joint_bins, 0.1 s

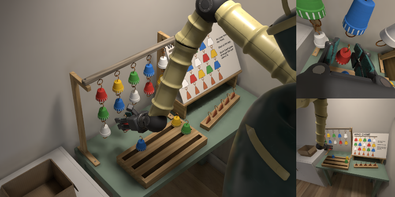R joints 111 -6 27 108 22 56 -28, 776 72 197, 81 12 -58, 14 -99 0, 44. Torso joints 827. Camera -308 685 1403, 63 -42 -66, -55 -83 1

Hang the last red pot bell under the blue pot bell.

128 128 128 128 128 127 128 83 128
